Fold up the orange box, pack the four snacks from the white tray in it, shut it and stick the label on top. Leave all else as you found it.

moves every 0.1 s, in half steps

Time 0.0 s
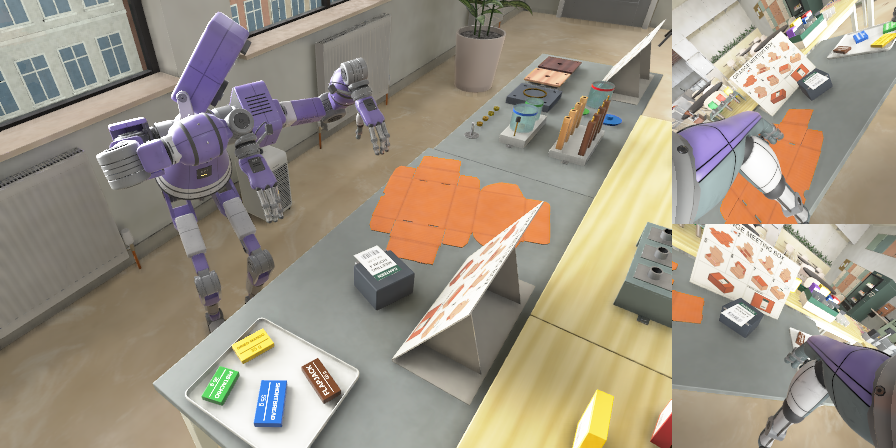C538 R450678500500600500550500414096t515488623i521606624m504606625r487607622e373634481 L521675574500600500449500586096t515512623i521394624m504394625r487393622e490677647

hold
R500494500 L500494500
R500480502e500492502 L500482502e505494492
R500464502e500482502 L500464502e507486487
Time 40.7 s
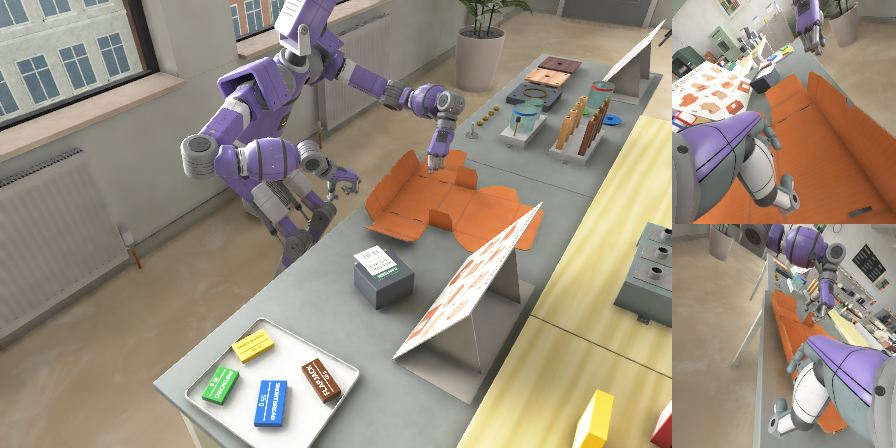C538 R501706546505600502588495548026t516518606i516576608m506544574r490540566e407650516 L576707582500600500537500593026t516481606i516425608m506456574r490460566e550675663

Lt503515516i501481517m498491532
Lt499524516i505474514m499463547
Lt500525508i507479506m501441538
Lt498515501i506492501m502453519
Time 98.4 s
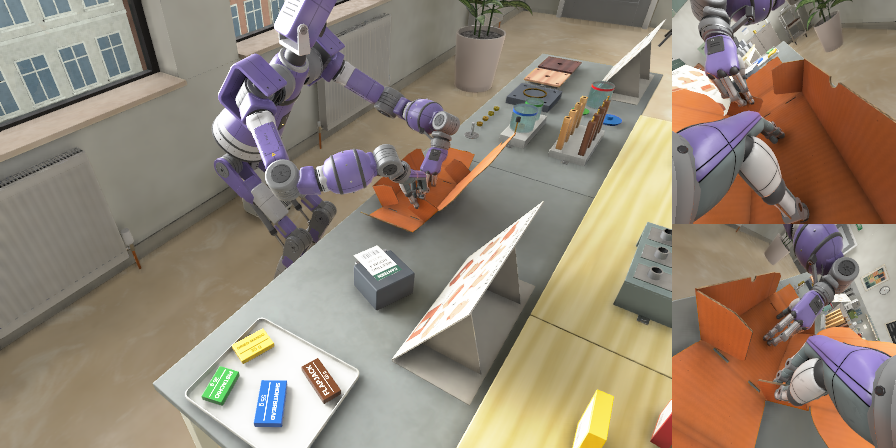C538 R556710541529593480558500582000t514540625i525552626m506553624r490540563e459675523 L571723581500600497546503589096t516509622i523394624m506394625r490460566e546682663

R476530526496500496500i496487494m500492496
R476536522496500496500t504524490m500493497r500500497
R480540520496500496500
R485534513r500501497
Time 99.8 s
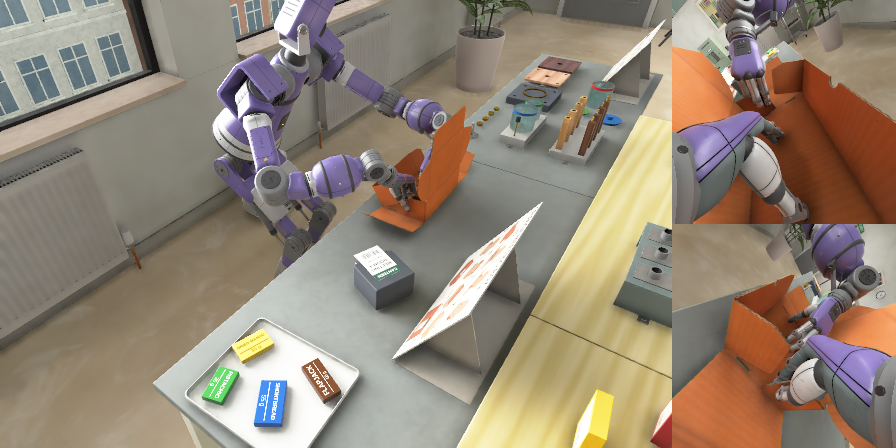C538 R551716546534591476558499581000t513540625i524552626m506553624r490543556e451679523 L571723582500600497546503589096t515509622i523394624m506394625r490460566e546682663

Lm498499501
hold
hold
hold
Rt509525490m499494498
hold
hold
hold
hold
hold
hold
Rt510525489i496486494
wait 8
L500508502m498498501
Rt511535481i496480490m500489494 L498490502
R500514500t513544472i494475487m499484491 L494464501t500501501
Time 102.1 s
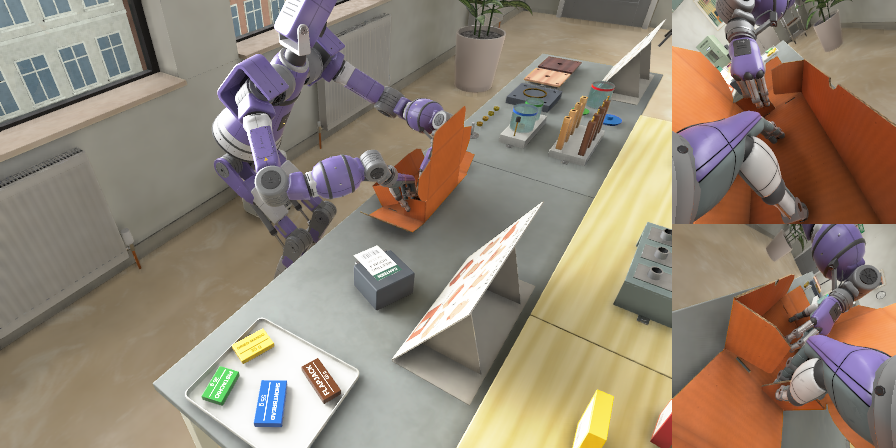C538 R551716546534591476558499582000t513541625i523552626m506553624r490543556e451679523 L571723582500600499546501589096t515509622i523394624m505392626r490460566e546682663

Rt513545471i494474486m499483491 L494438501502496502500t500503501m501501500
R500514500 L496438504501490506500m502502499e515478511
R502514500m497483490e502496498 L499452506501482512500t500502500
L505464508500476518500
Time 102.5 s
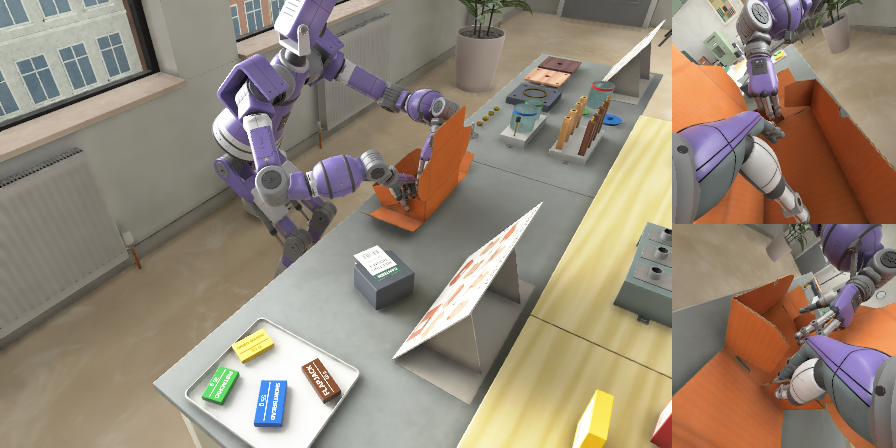C538 R551716546534591477558499582000t515541624i524552626m506553624r490543556e451678522 L570710583495600499539502592096t515512623i523394624m506394625r490460566e549678666

R500514498 L507472511498472520500
L507476513498470522500
L509476513498470522500
L507476511498472522500
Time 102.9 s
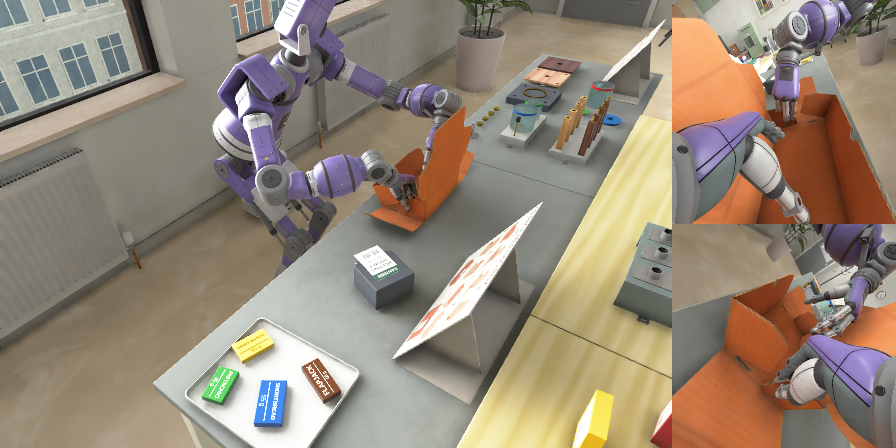C538 R551716546534591477558499582000t515541624i524552626m507553624r490543556e451678522 L571705585482598496520507598096t515512623i523394624m506394625r490460566e549678670

L507478513500470522500
L509480515500470520500
L509482515498470520500
L512488519498470522500
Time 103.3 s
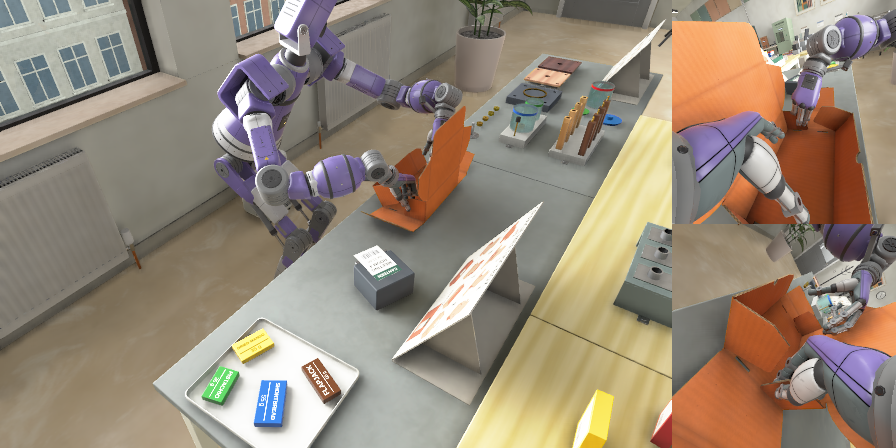C538 R551716546534591477558499582000t515541624i524552626m507553624r490543556e451678522 L572699588467594489494510599096t515512623i523394624m506394625r490460566e549679675

L514494523498470522500
L516498525498470522500
L516500527500470522500
L516500527500470520500
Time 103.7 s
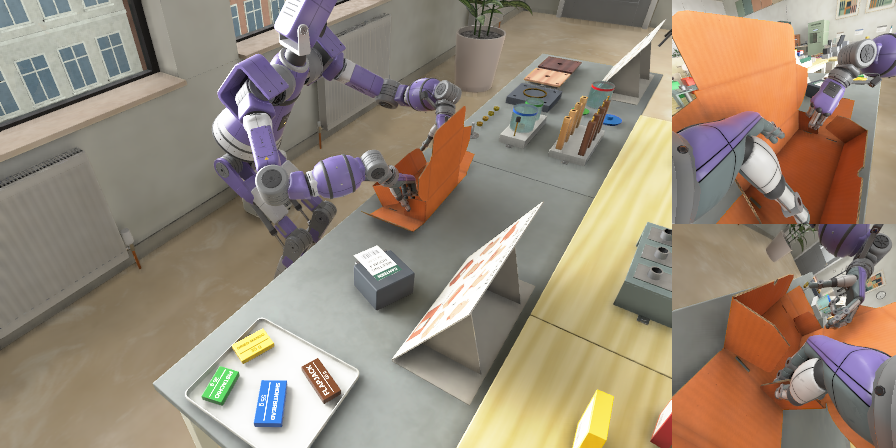C538 R551716546534591477558499582000t515541624i524552626m507553624r490543556e451678522 L574698593456587479470508595096t515512623i523394624m506394625r490460566e547681682

L516500527498470520500
L516500527498470522500
L516500527498470522500
L516500525498470520500
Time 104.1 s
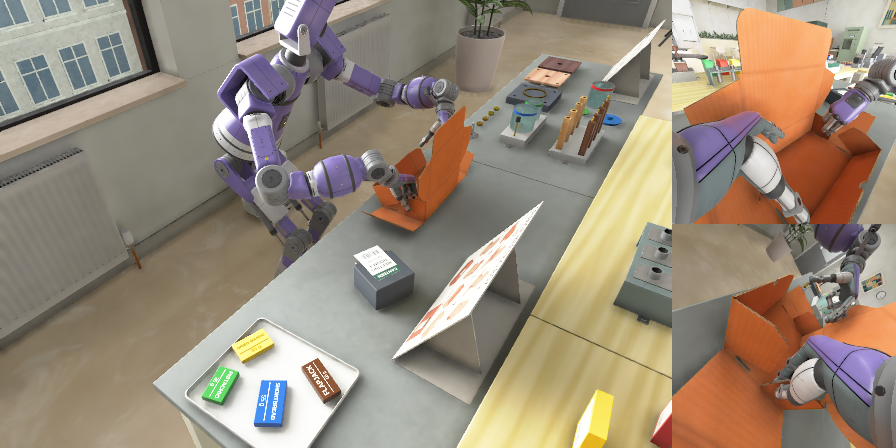C538 R551716546534591477558499582000t515541624i524552626m507553624r490543556e451678522 L577697599449579467448502586096t515512623i523394624m506394625r490460566e544683689

L516502527500470520500
L514500527500472522500
L514502527498472522500
L512506523498470522500
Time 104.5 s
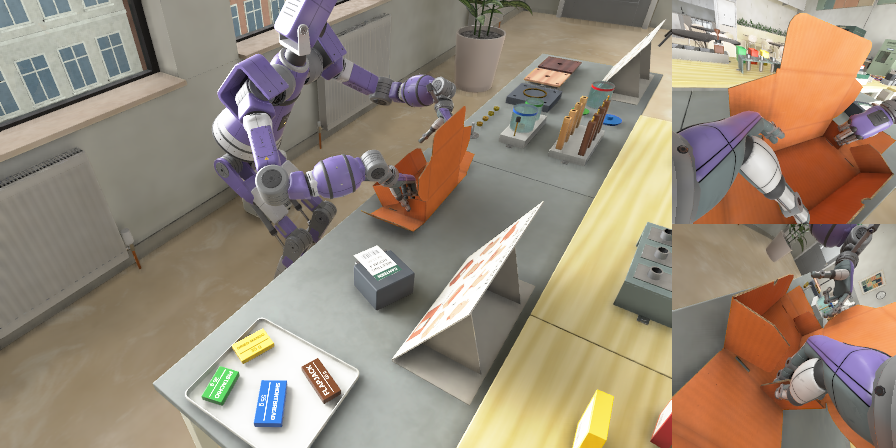C538 R551716546534591477558499582000t515541624i524552626m507553624r490543556e451678522 L580697604446572456433494574096t515512623i523394624m506394625r490460566e541684696

L510510519498470520500e485502533
L507518511498472518500
L503526506500474518500
L498526498501482514500
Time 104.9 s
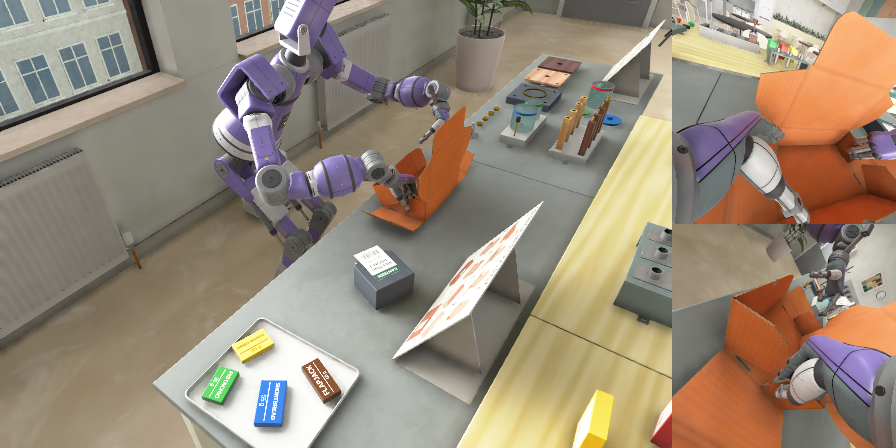C538 R551716546534591477558499582000t515541624i524552626m507553624r490543556e451678522 L582700607447562442419483556096t515512623i523394624m506394625r490460566e538685701

L495524492499488508500
L491520485500494504500
L491514485
L493512485
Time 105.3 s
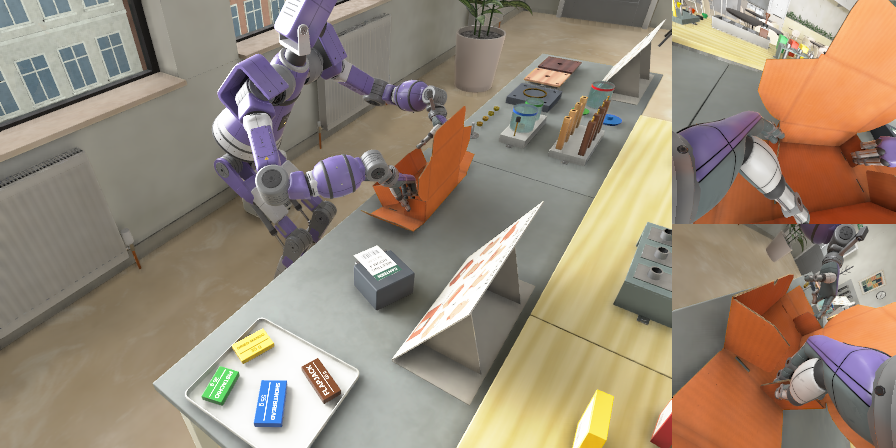C538 R551716546534591477558499582000t515541624i524552626m507553624r490543556e451678522 L580703605448560439416480551096t515512623i523394624m506393625r490460566e536687701

L495514490
L497514494
L496512496
Rt513544471i492473485m497483491 L496510496m501501501
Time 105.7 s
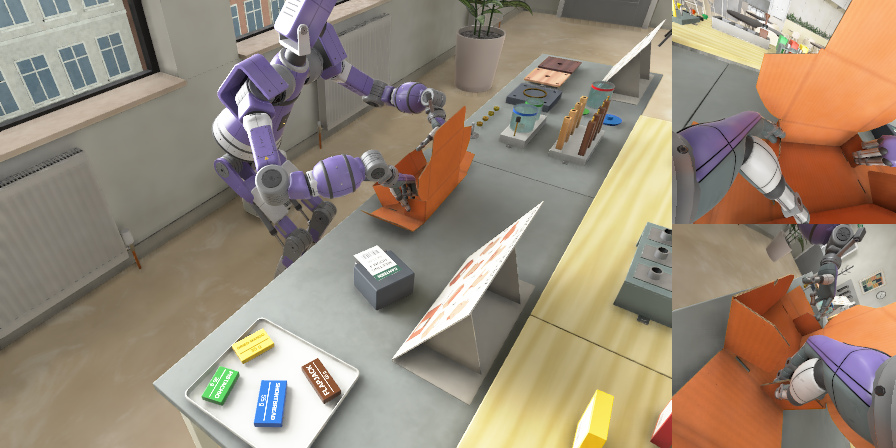C538 R551716546534591477558499582000t515541624i524552626m507553624r490543556e451678522 L580705604449560438416481551096t515512623i526395624m505393625r490460566e535688701

Li497499500
Lm501502501
Lm502502501
Rt510535481i494480490m498487493 Li496499499
Rt504513495i498493497m499495498 Lm502503501
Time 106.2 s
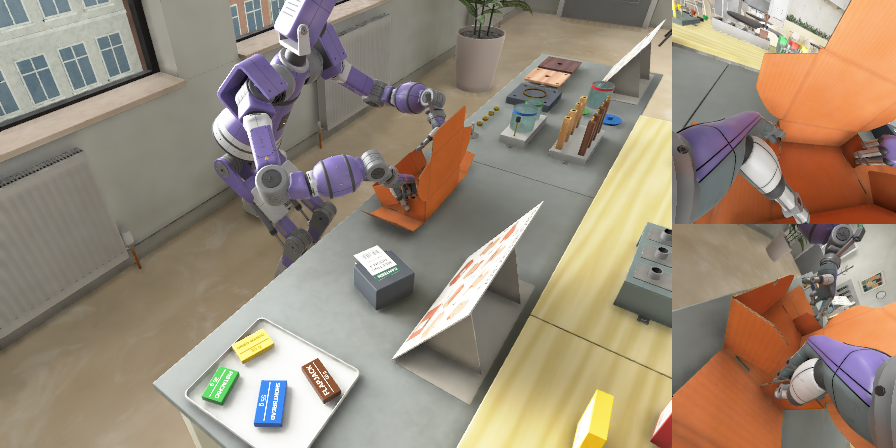C538 R551716545534591477558499582000t515541624i524552626m508553624r490543556e451678522 L580705604449560438416481551096t515512623i526395625m505393625r490460566e535688701

R500512500t500499500i500501500m499500500 Li495499499
R500508500t500499500m499501500
R500504500t500499500i500502500m500502500 Li494499499
R502498500t501499500i500502500m500503500 Lm503503501
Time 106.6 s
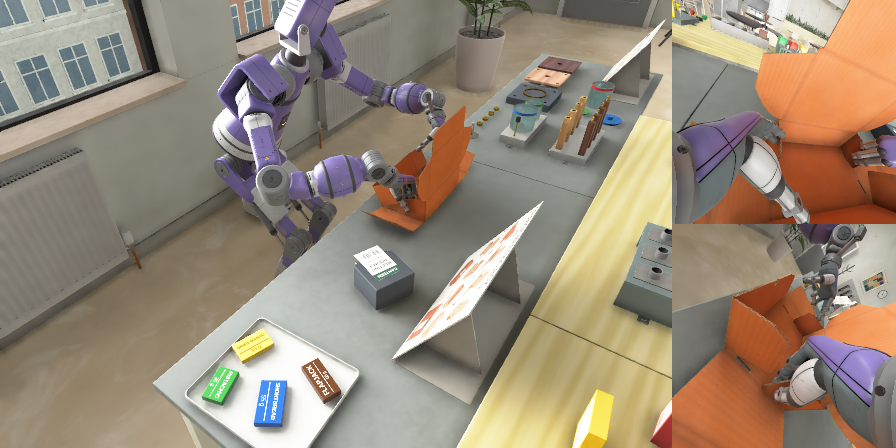C538 R551717546533592477558500582001t514538625i525554626m508555625r490543556e452678522 L580705603449560438416482551096t515512623i526395624m506393625r490460566e535689701

R502490500t501495499i500507500m500506500r500499501 Li493501500
R502476500t501489499i499511499m499511500r500499505 Li493503501
R500464500t500486499i499514499m499515500r500499505 Li492505501m503503501
R498454500t500484500i499516500m499518501r500499505 Li492508502
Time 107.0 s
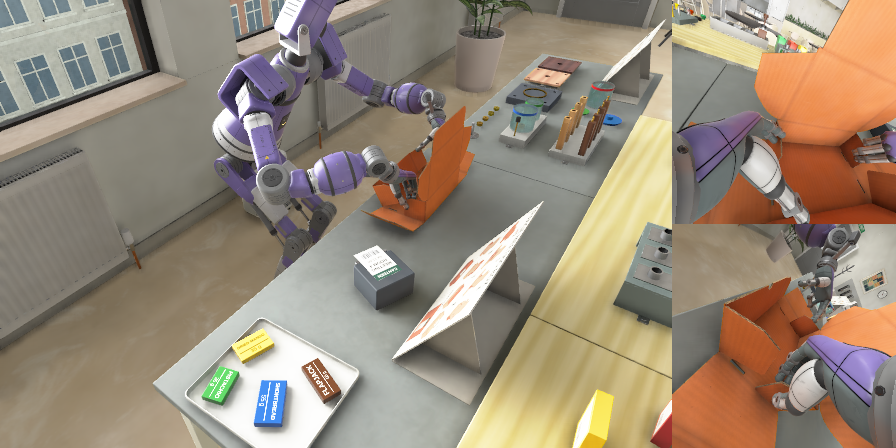C538 R551712546533592477558500582021t515529624i524564625m507565624r490542560e452676521 L580705603449560439416482551096t515512623i526395624m506394625r490460566e535689701

R492452499504504500500t500483500i500517500m499518501r500499505 Li492509502m503503501
R480460498512508501500t500483500i500517500m500518500r500499504 Li491511503
R468476499518512504500t500482500i500518500m500518500r500499503 Li491510502
R460486499522516504500t500482500i500518500m500518500 Li491510502m504500500
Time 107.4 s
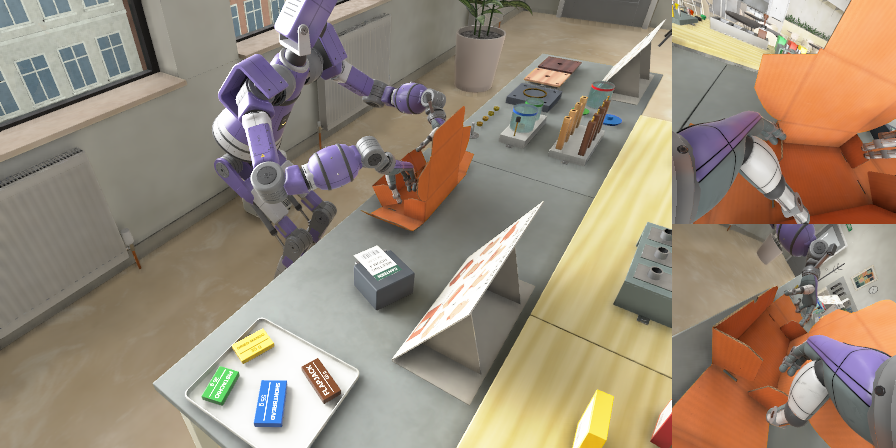C538 R548704546532593481561496579058t515511624i524583625m507585625r490541565e449674519 L580705603449560438416482551096t515512623i525398625m506396626r490460566e535689701

R458492498524518504500t500483500i500517500m500516500r500500501
R456496498526518504500m500509500 Li491508501m504498500
R454494498526518504500m500503500 Lm504497500
R454494498526518506500 Li491507501m504496500
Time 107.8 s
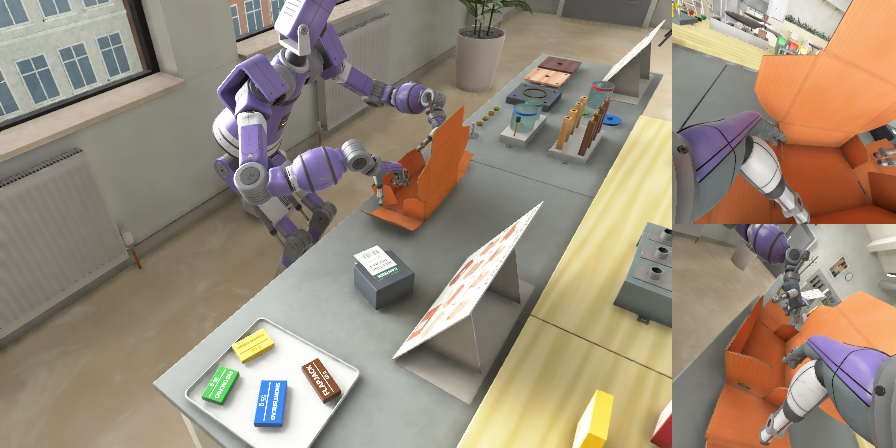C538 R538703546527596494571484568096t515492624i524603625m507603625r490540566e437673517 L580705603449560438416482551096t515512623i524401626m506397626r490460566e535689701

R454496500526518506500 Lm505495499
R454496500524518504500 Li491507501m505494499
R454496498524520504500
R458498500526518504500 Li490506500m505494499
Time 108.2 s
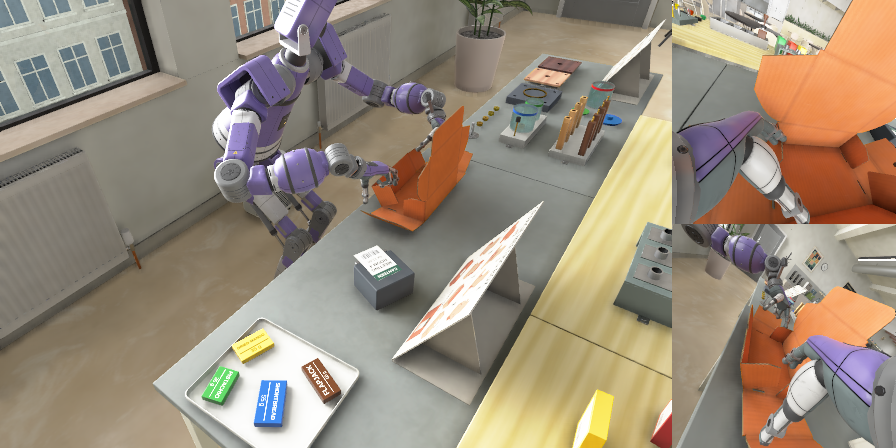C538 R528701546524597508580476554096t515492624i524602626m507602625r490541566e425669516 L580705603449560438416482552096t515512623i524402626m506397626r490460566e535689701

R457502504526518506500 Lm505493499
R463508511524518506500
R466514519526518504500 Lm505492498
R472520522524518504500 Lm506492498
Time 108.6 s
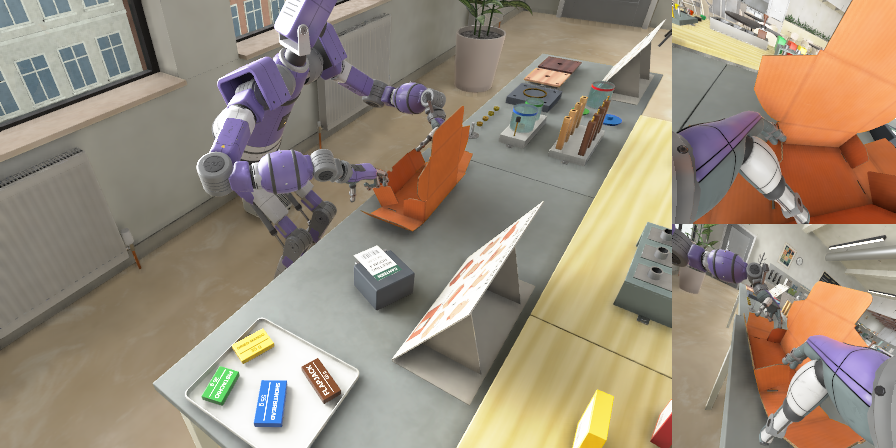C538 R518702549523594525589470535096t515492624i524602626m507602625r490541566e414663516 L580705603449560438416482552096t515512623i524401626m506395625r490460566e535689701

R480524522520516504500
R494524518514510503500
R507520513508504501500 Li490507501
R518514506 Lm505496500
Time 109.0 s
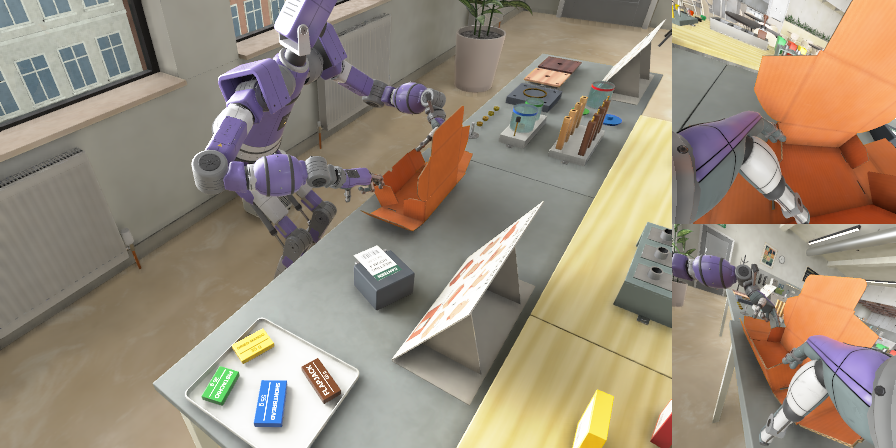C538 R516707554523591533592468524096t515492624i524602626m507602626r490541566e411663517 L580705603449560438416482551096t515512623i523402626m507392624r490460566e535689701

R524510500
R529506490
R529506485
R530508481 Li490505500m505497500
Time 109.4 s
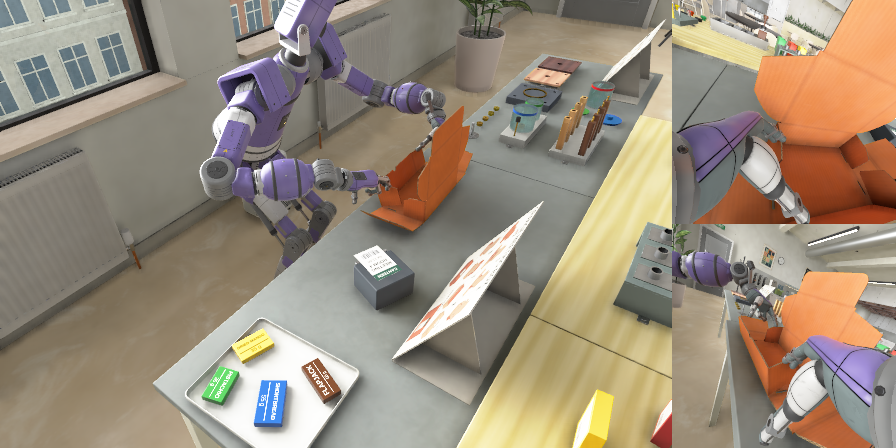C538 R521708553524591533591467524096t515492624i524603625m507602625r490541566e416669518 L580705603449560438416482551096t515512623i523402626m506392625r490460566e535689701

R530510483i499499500e528516500
R528512482 Li490504500
R523514484
R517514489 Lm505498501
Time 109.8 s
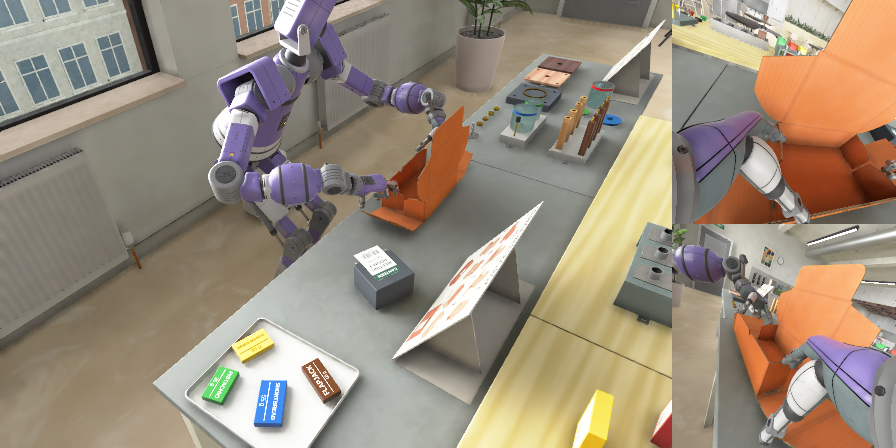C538 R527710549524591534591467524095t515492624i524601626m507602626r490541566e421672518 L580705603449560438416482551096t515512623i523402626m506392625r490460566e535688701

R511510493i500501499 Li490503500
R506506497i500502498
Ri500503498 Li490502499
Ri500505497 Li490501499m505499500
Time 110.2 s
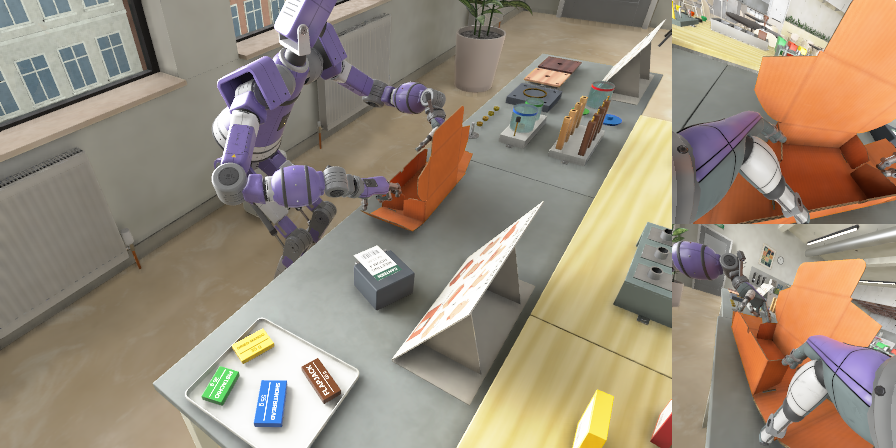C538 R529711548524591533591467524095t515492624i523600626m507602626r490541566e423674519 L580705603449560438416482551096t515512623i523403627m506392625r490460566e535688701

Ri500507497 Li490500499
Ri500508496 Li490500499m504499500
Ri501509496 Lm504500500
Ri501508496 Li490499499
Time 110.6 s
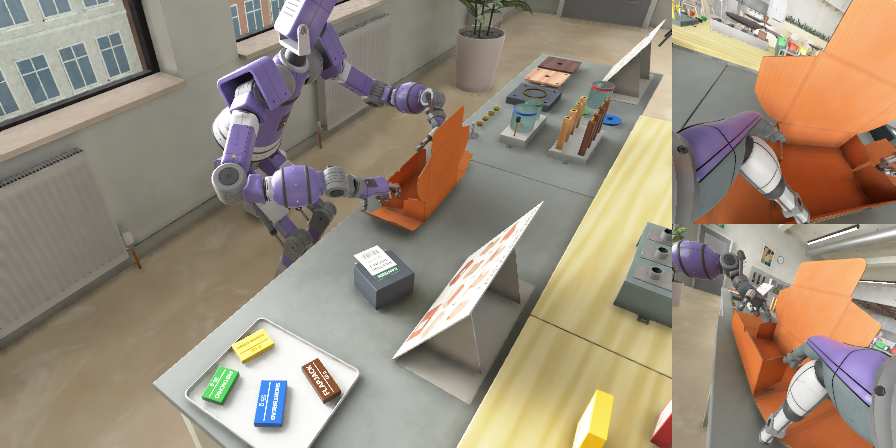C538 R529711548524591533591467524096t515492624i524605625m507602626r490541566e422674519 L580705603449560438416482551096t515512623i523402626m506392625r490460566e535688701

Ri501507496
Ri500506496
Ri500505497 Lm505501500
Ri500504497
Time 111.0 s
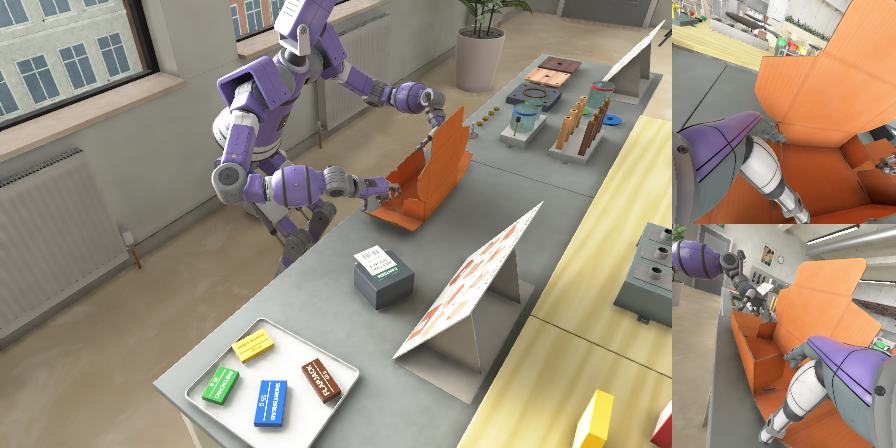C538 R529711548524591533592468524096t515492624i524609623m507602626r490541566e423674519 L580705603449560438416482551096t515512623i523402626m506392625r490460566e535688701

Ri500504497 Li490498498m505502500
Ri500504497 Lm504502501
R496498498i500503497 Li491497498
R490496495 Lm504503501
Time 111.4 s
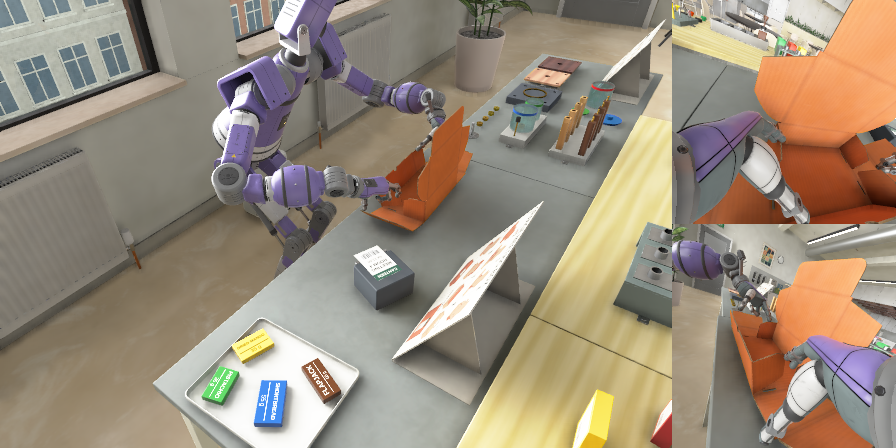C538 R528711547524591533592468524096t515492624i524610622m507602626r490541566e422673519 L580705603449560438416482551096t515512623i523402626m506392625r490460566e535688701

R482492496i500496501 L498512502i491499499
R476488500500498500500i500493504 L496512502
R469486505i500492504 L496512502504500504500m504504501
R467486513i500493503 L496512504
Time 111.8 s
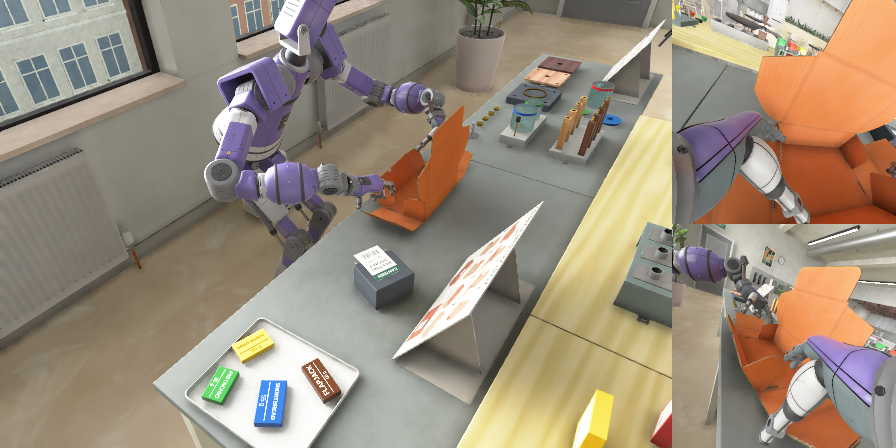C538 R523708547524591533591467524096t515492624i524607624m507602626r490541566e417669518 L580705603450560438416482551096t515512623i523401626m506392625r490460566e535689701

R466488517i500494502 L494512503i491500500
R470488519i500495502 Li491501500m504506502
R479490516 L496512504
R489494509 L496512504504500504500i492500499m504507502
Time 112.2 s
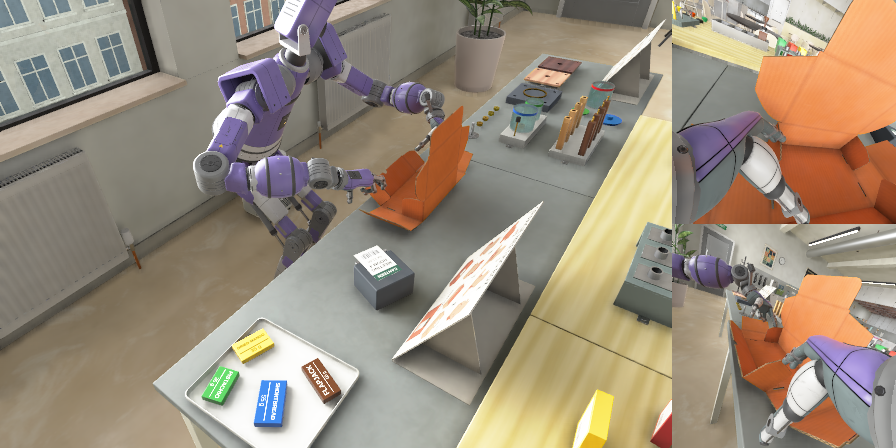C538 R517706551523591533591468525095t515491624i524601626m507602626r490541566e412663517 L579705604450560438416483551096t515512623i523402626m507391625r490460566e535689702

R496500504 Lm504507502
Li492499499
Lm503508502
Ri500501500 Li492498499
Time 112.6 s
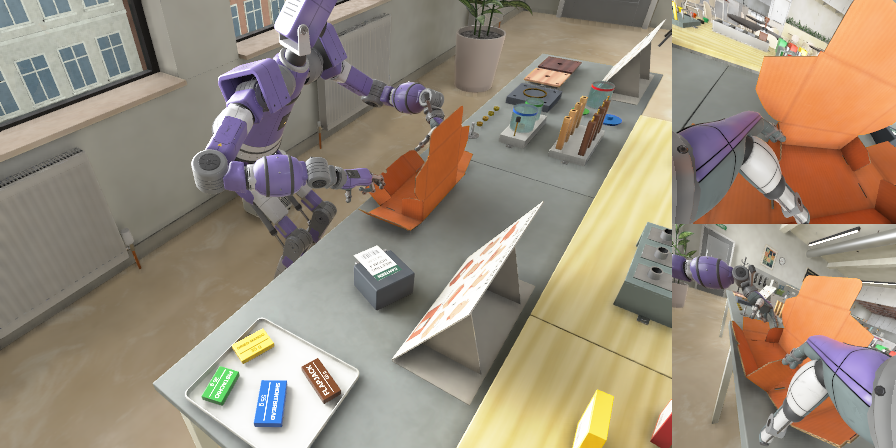C538 R516706552523591533591468525095t515491624i524600626m507602626r490541566e411662517 L579705604450560437416483551096t515512623i523401626m507391625r490460566e534689702

Ri500502499 Lm503509501
hold
R502498500 Li492498498m503510501
R500498502
Li492497498m503510502
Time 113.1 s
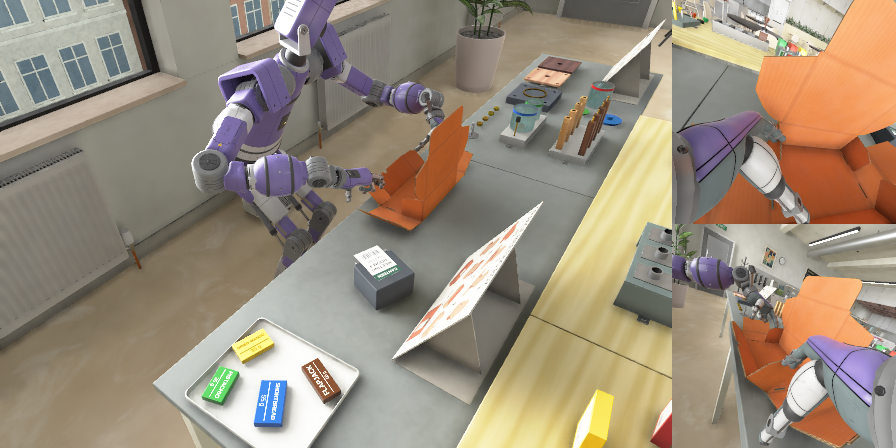C538 R516705552523591533591468525094t515492624i523598627m507602626r490541566e411662517 L579705604450560437416483551096t515512623i523401626m507392625r490460566e534689702

hold
Ri501505499 Li492498499m502510502
Ri501504499 Li492499500m502511502
Lt500506498i492506502
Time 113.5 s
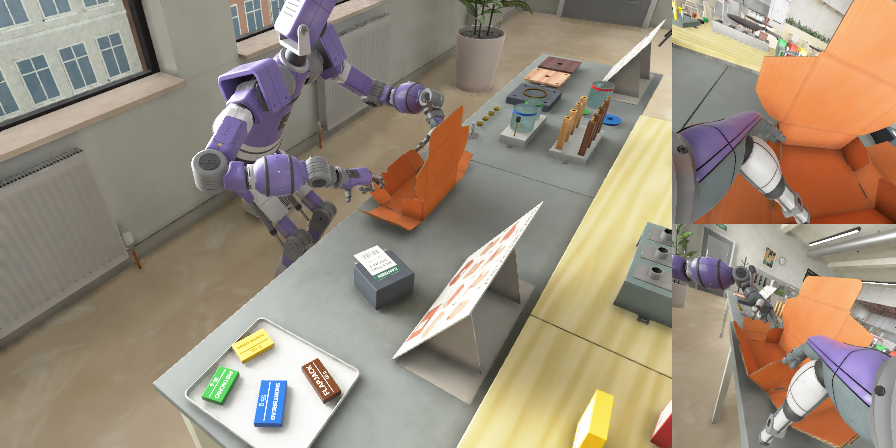C538 R516705552523591533591468525096t515492624i524602626m507602626r490541566e411662517 L579705604450560437416483551096t515512623i523402626m507393625r490460566e534689702

hold
Li493504501m503509502
Li493500499m503506501
Li493498499
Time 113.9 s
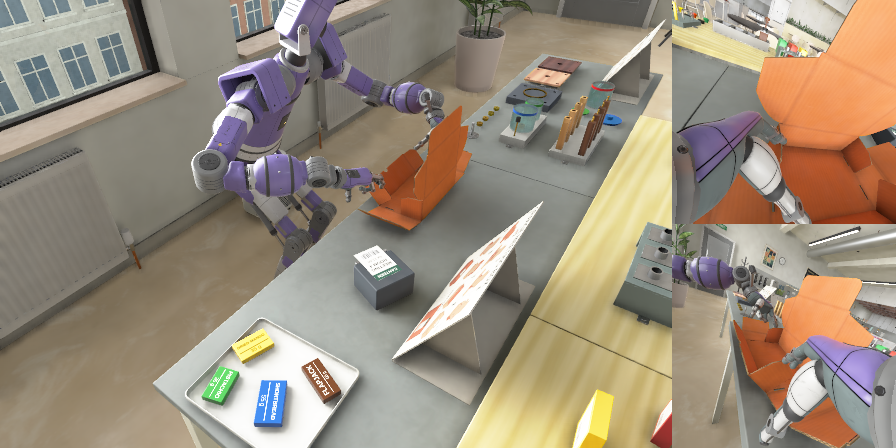C538 R516705552523591533591468525096t515492624i524602625m507602626r490541566e411662517 L579705604450560437415483551096t515518621i523406628m507396626r490460566e534689702

hold
Li493496499
Li493497499
Lm502506501
Lm502507501
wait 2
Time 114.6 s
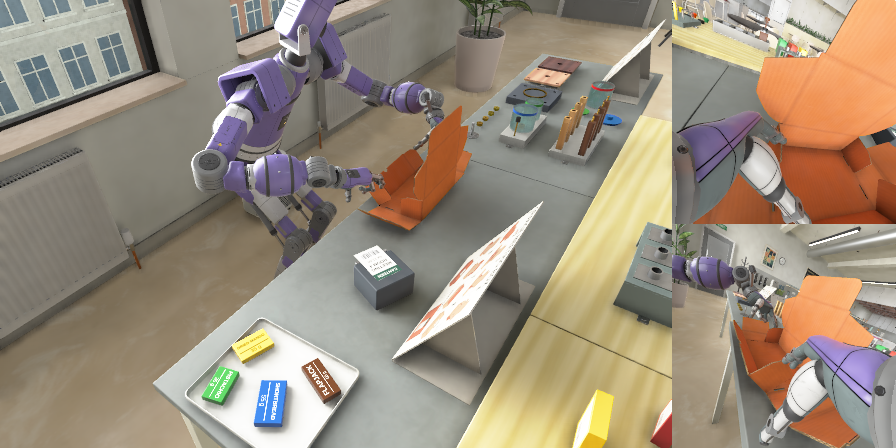C538 R516705552523591533591468525096t515492624i524602625m507602626r490541566e411662517 L579705604450560437415483551096t515518621i522405627m507395626r490460566e534689702

R500488498t500505500i500498500m500496500
R498478496t500510500i500492500m500490500
R498468496498496502500t500512500i500490500m500489500 Li493497498
R502464496494490501500t500511500i500490500m500488500
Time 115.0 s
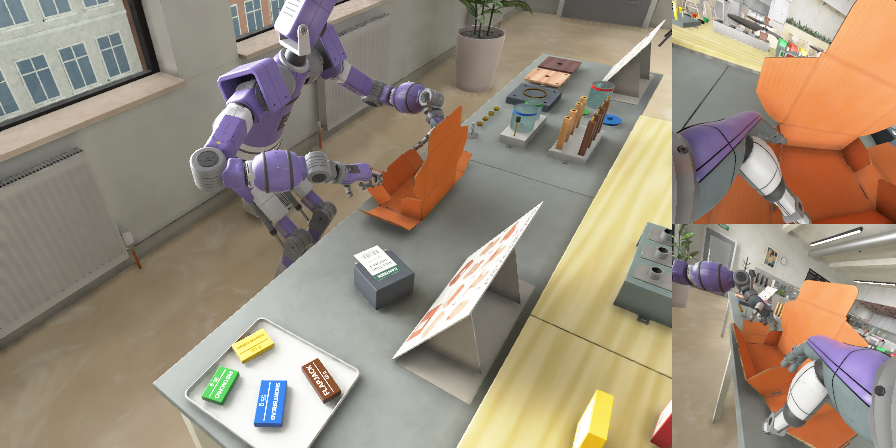C538 R516700551522592532591469527075t515502625i524593626m507592625r490541566e411660516 L579705604450560437415483551096t515518621i522406628m507396625r490460566e534689702

R510470503488484501500t500512500i500490500m500488500 Li493496498
R517480512484478503500t500513500i500490500m500488500 Li493495498
R523486516480476502500t500512500i500490500m500488500 Li493494498
R523490516480474502500t500509500i500490500m500495500 Lm502507502
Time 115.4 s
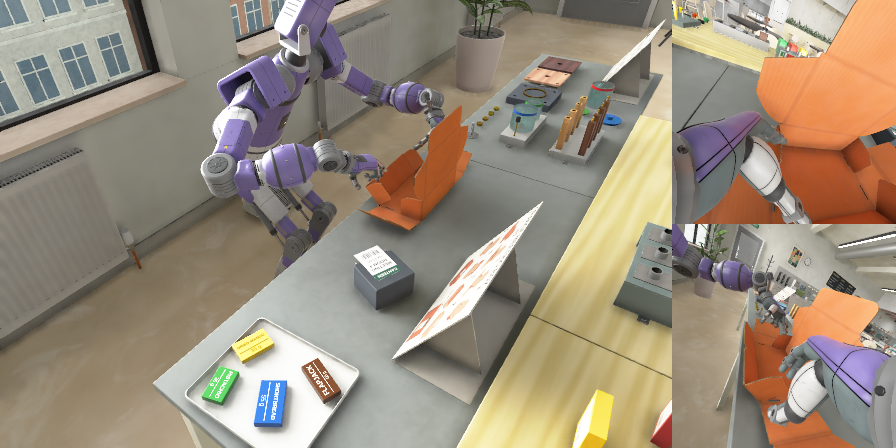C538 R519696553517596523586474545048t515517625i524581626m507578626r490541566e418664516 L579705604450560437415483551096t515518621i522406628m506396626r490460566e534689702

R523490516478472502500t500502500i500494500m500494500
R523490516478474502500t500502500i500494500 Lm502508501
R523490516478474502500t500503499i499497499m500496499
R523492516480474504500t501516497i499491498m499492498r500500498
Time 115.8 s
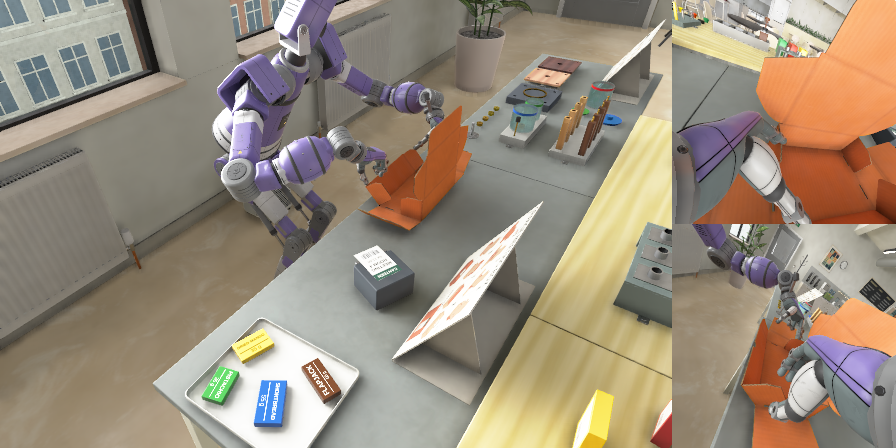C538 R524694556511599510575485565038t515521624i523574625m507573625r490541566e432669516 L579705604450560437415483551096t515518621i522405627m507395626r490460566e534689702

R523492516480474504500t500502500i500497500m500498500r500499500 Lm502509501
R523492518478474502500t500497501i500501501m500501501r500500501
R521496516480476500500r500500501 Li493494498
R517504512484480501500i500502500
